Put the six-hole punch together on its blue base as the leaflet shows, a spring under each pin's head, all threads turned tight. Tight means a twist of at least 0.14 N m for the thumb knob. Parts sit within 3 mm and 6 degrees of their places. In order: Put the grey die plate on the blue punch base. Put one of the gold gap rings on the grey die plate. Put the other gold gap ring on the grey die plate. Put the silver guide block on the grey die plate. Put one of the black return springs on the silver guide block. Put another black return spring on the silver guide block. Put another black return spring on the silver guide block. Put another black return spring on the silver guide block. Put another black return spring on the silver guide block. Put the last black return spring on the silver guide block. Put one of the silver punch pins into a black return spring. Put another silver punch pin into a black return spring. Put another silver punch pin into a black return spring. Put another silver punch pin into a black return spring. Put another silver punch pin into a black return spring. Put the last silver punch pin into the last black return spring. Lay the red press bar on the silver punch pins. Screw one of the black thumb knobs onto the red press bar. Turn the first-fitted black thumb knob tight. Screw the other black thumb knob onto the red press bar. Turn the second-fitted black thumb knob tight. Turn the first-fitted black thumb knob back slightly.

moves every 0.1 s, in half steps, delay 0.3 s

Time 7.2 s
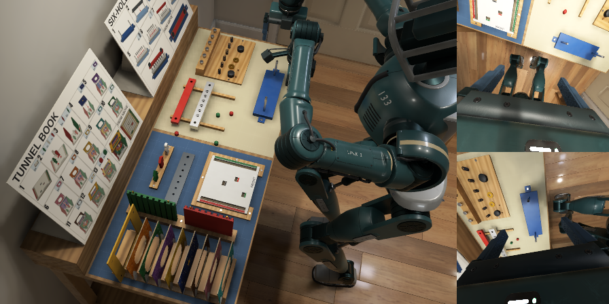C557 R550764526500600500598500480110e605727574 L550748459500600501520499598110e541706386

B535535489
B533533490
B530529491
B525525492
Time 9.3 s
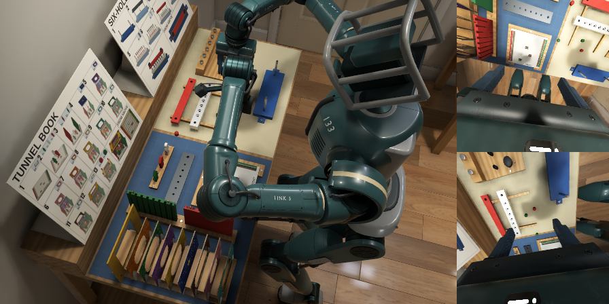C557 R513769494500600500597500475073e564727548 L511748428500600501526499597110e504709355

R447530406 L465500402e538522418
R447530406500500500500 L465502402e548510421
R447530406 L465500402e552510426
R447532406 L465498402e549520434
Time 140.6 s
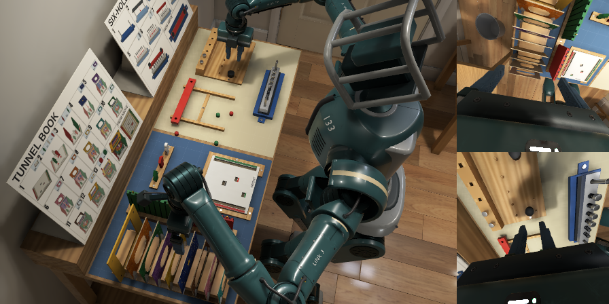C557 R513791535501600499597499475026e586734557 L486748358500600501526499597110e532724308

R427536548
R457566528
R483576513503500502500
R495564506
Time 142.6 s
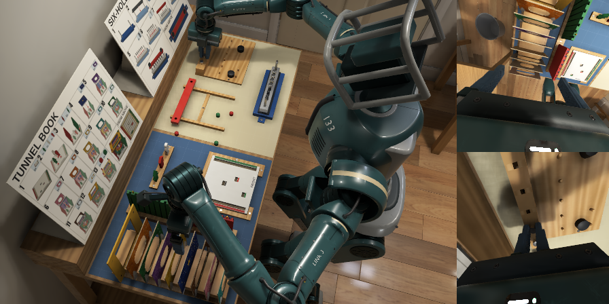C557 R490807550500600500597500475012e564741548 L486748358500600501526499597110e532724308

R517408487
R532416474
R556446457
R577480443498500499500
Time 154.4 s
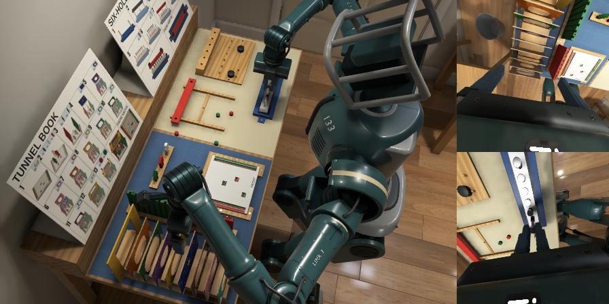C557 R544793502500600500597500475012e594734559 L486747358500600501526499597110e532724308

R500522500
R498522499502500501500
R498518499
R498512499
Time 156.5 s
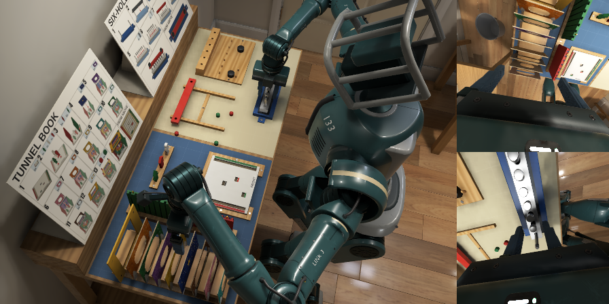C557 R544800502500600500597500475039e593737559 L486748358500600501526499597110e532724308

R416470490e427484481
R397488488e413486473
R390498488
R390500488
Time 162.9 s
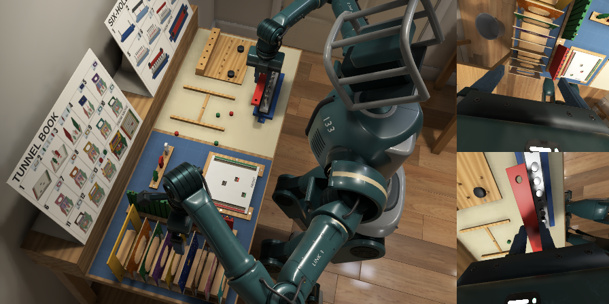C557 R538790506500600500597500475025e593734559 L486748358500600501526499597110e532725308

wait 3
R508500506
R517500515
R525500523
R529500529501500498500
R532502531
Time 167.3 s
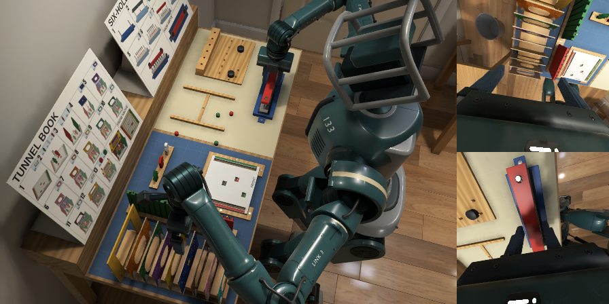C557 R548799515500600501597500475037e608736559 L486748358500600501526499597110e532725308

R484462535500512500500
R471468563498526499500
R459480586498534499500e506490499
R453492597500538500500
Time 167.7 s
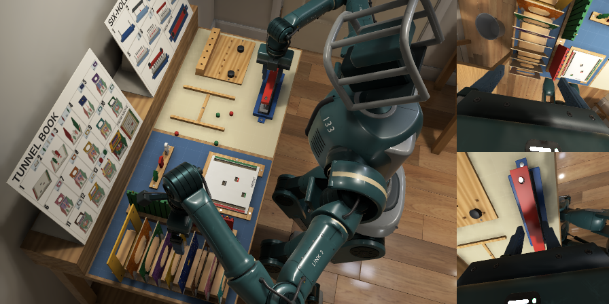C557 R547795516500600501597500475037e608736559 L486748358500600501526499597110e532725308

R454500600500538500500
R451504600500538500500
R451502600502538501500
R451502600502540501500
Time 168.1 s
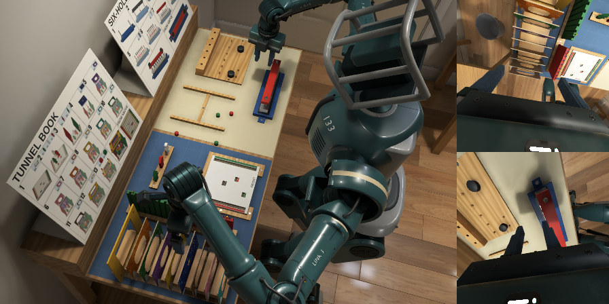C557 R539790532501600500589500454037e610734559 L486747358500600501526499597110e532724308

R452508599502540501500
R455522591502538501500
R470548565502534501500
R484570535502528501500
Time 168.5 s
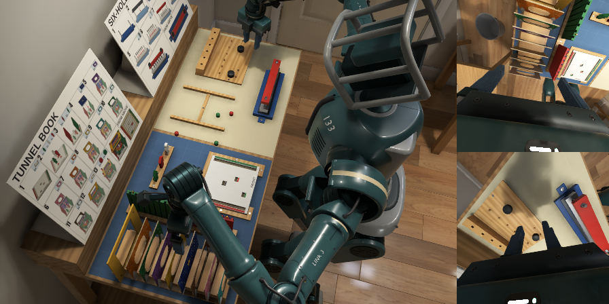C557 R530791553501600500572499431037e604734560 L486748358500600501526499597110e532724308

R493566512502518501500
R499544502e494500501
R501522498e497494500
R500506500
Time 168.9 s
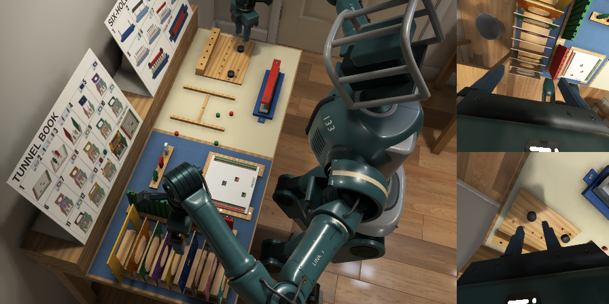C557 R523802568500600500552499414037e597737559 L486748358500600501526499597110e532724308

hold
hold
hold
hold
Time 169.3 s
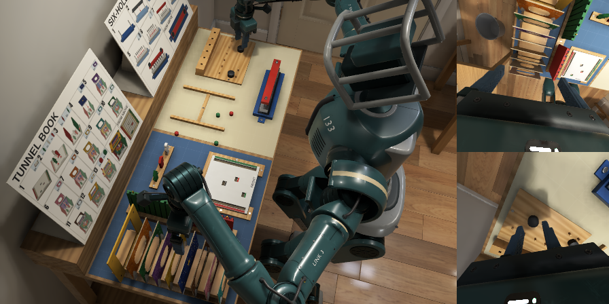C557 R523806567500600500550500414037e597736559 L486748358500600501526499597110e532724308

hold
R501510498
R501520498
R501530498
R500532500
R500528500
R500520500
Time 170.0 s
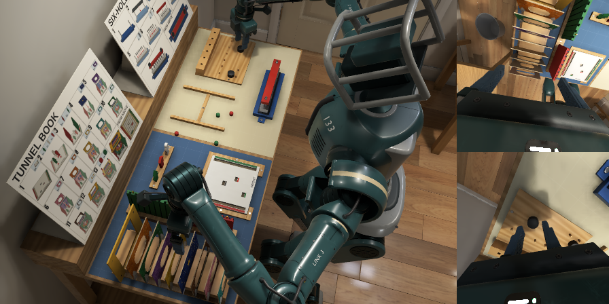C557 R523808567500600500550500414037e597737559 L486748358500600501526499597110e532724308

hold
R500504500
hold
hold
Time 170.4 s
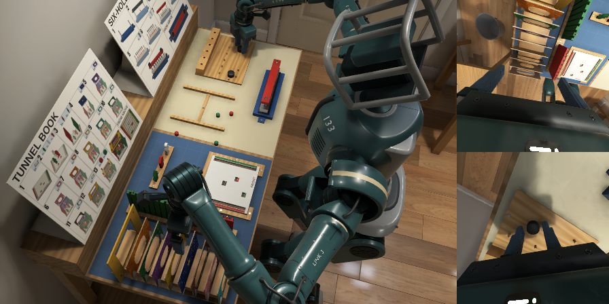C557 R523813567500600500551500414037e596738559 L486748358500600501526499597110e532724308

R500500500500500500463
hold
hold
hold
hold
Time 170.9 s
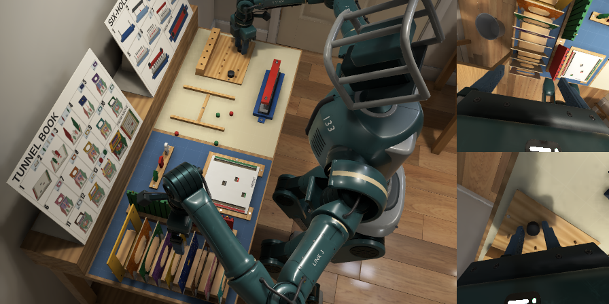C557 R523814567500600500551500414032e596739559 L486748358500600501526499597110e532724308

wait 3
R500482500
R500462500
R500436500
R501422498500496500500
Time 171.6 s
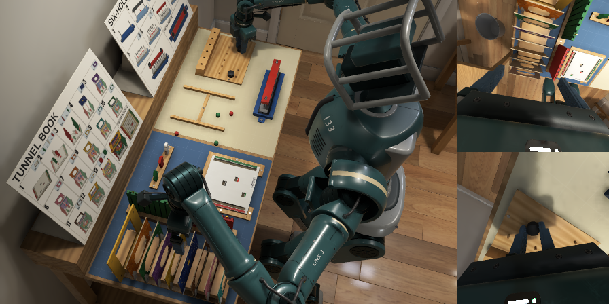C557 R523814567500600500551500414024e596739559 L486748358500600501526499597110e532724308

R505418494500480500500
R508426489500462500500
R516444482500438500500
R522466474501422498500
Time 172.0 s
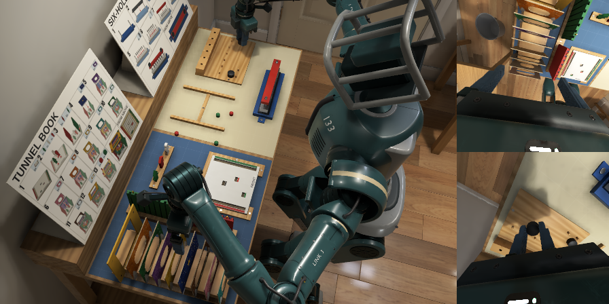C557 R523802567500600500551500414024e598736559 L486748358500600501526499597110e532724308

R527480467501414498500
R528488466500410500500
R531490465500410500500
R531492465500410500500
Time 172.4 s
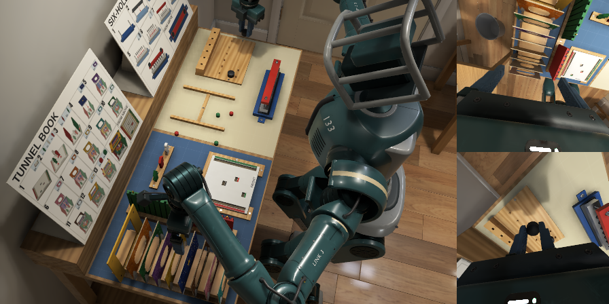C557 R526790563500600500581500442024e602734559 L486748358500600501526499597110e532724308

R530492463500412500500
R530492463500412500500
R529492464500410500500
R529492464500410500500
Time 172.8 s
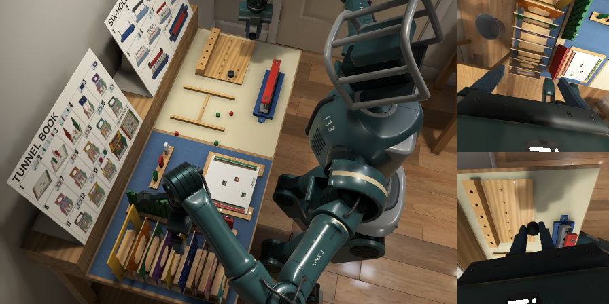C557 R532787556500600500600500503024e608734559 L486748358500600501526499597110e532724308

R529492464500412500500
R531492465500412500500
R531492465500410500500
R530492463500412500500
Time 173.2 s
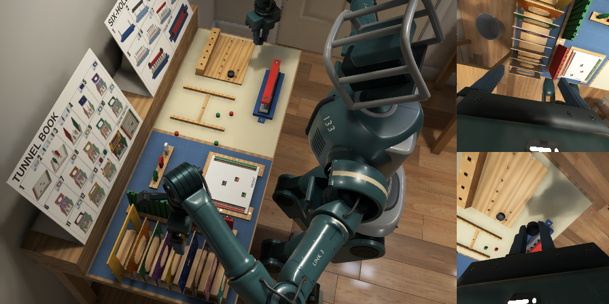C557 R539785548500600500573500569024e614734559 L486748358500600501526499597110e532724308

R530498463500418500500
R529506464500430500500
R521516475499456502500
R512522487
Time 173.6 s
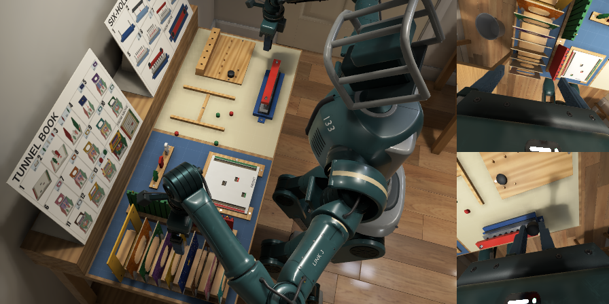C557 R545784541500600500524500597024e618734558 L486748358500600501526499597110e532724308

R504516495500498500500
R501506498
hold
hold
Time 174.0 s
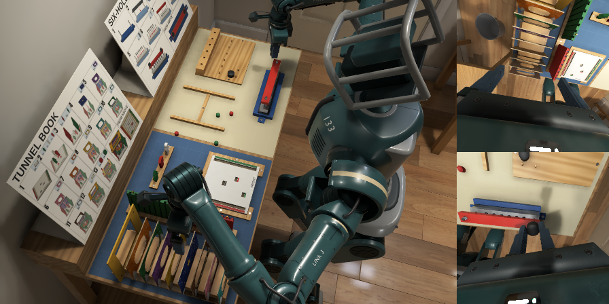C557 R549787536500600500491500600024e622734558 L486748358500600501526499597110e532724308

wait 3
R506506499
R510512500
R514516501
R514516501
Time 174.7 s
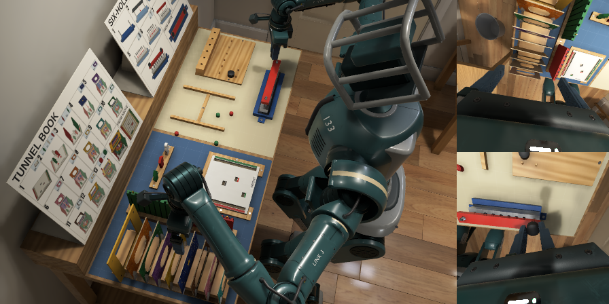C557 R550788535500600500491500600024e622734558 L486748358500600501526499597110e532724308

R512518501
R504520501
R502520501
R502516501
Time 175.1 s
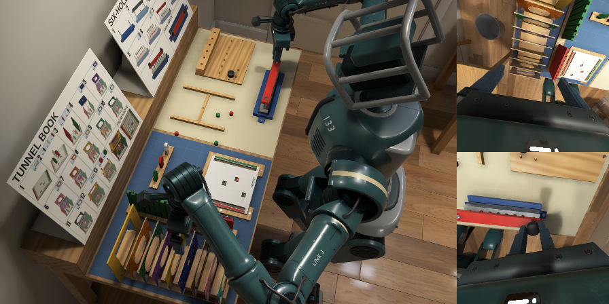C557 R552790535500600500491500600024e624734557 L486748358500600501526499597110e532724308

R500510500
hold
hold
R499506502500546500500
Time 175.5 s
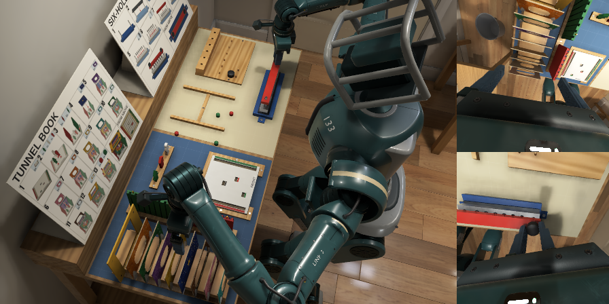C557 R553794535500600500491500600024e625734557 L486748358500600501526499597110e532724308

R499506502498592499500
R499506502498614499500
R499506502498616499500
R499506502498616499500
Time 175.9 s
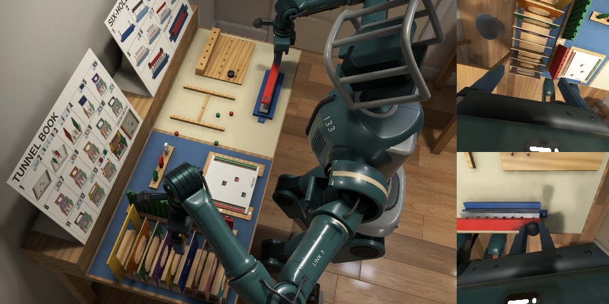C557 R553794535500600500522500598024e625734557 L486748358500600501526499597110e532724308

R499506502498616499500
R499506502498616499500
R499506502498618499500
R499506502498616499500
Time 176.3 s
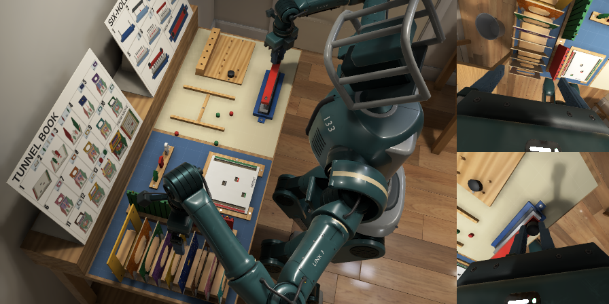C557 R553794535500600500581500559024e625734557 L486748358500600501526499597110e532724308

R499506502498616499500
R499506502498616499500
R499506502498616499500
R500506500498616499500
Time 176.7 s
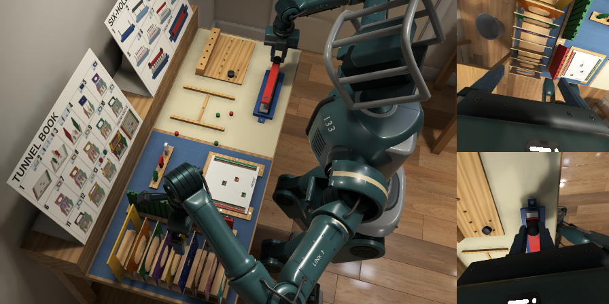C557 R553794535500600500598500480024e625734557 L486748358500600501526499597110e532724308

R500504500498618499500
R500504500498616499500e499506502
R500504500498616499500
R500504500497616498500
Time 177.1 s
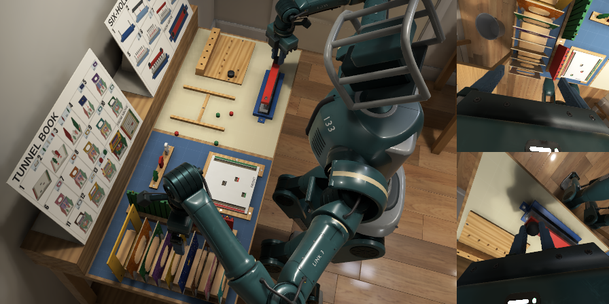C557 R553794535500600500551500414024e626733557 L486748358500600501526499597110e532724308

R500504500497616498500
R500504500497616498500
R500504500498616499500
R500504500498616499500
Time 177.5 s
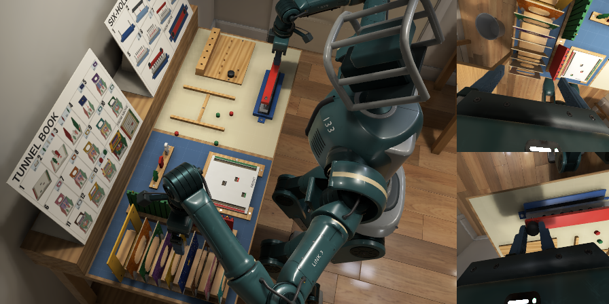C557 R553794535500600500471500404024e626734557 L486748358500600501526499597110e532725308

R500504500498616499500
R500502500498616499500
R500502500498618499500
R500500500498616499500
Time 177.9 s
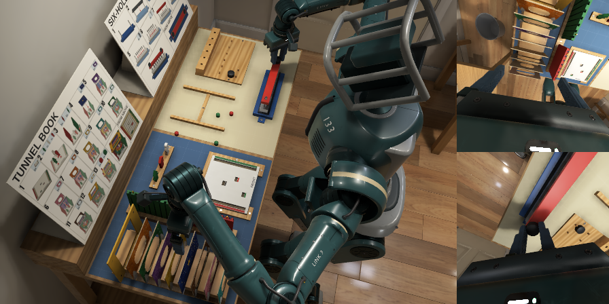C557 R553794535500600500410500457024e625734557 L486748358500600501526499597110e532725308

R500498500498616499500
R500498500498616499500
R500496500498608499500
R500496500498568499500
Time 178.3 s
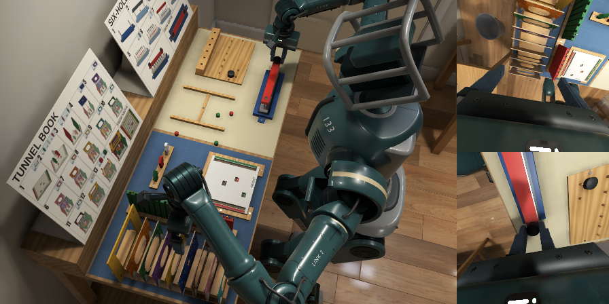C557 R553794535500600500407500538024e625734557 L486748358500600501526499597110e532725308

R500496500498526499500
hold
hold
R500496500498500499510
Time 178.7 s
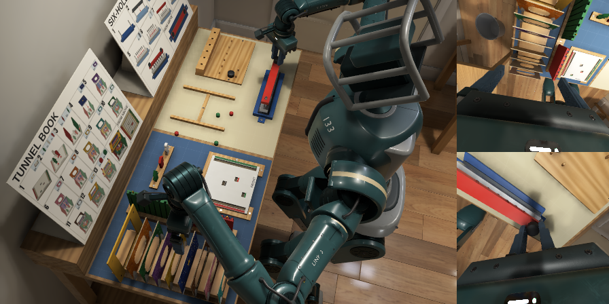C557 R553794535500600501446499584024e625733557 L486748358500600501526499597110e532725308

R500496500498500499509
hold
hold
hold
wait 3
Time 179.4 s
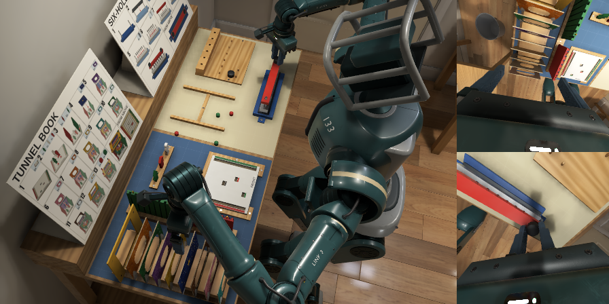C557 R553794535500600500447500585024e625733557 L486748358500600501526499597110e532725308

R501500498500476500500
R501500498500432500500
R500502500502398501500
R500502500502386501500
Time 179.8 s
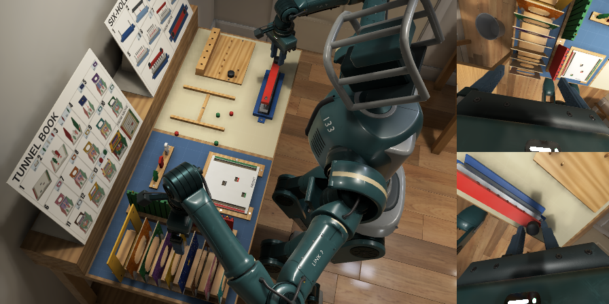C557 R553794535500600500445500584033e625733557 L486748358500600501526499597110e532725308

R500500500500384503500
R500500500499384502500
R500500500502384501500
R500500500502384501500
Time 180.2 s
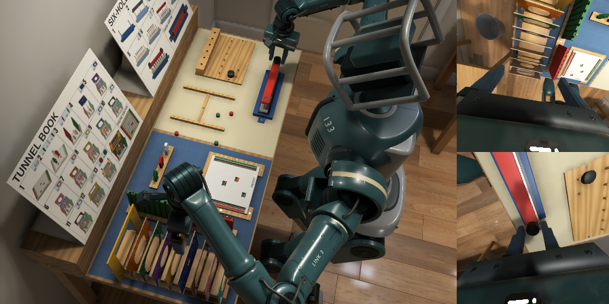C557 R553794535500600500404500527033e625733557 L486748358500600501526499597110e532725308

R500500500502384501500
R500500500502386501500
R500500500502386501500
R500500500500384500500
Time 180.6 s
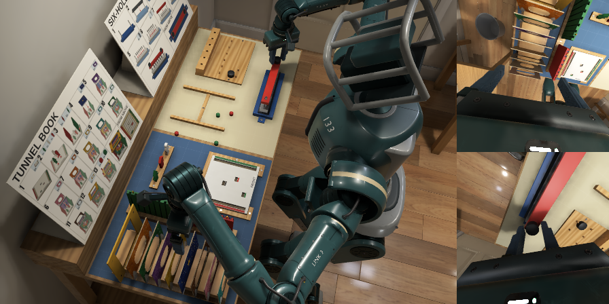C557 R553794535500600500416500446033e625733557 L486748358500600501526499597110e532725308

R500500500500384500500
R500500500500384503500
R500500500500384503500
R500502500502384501500
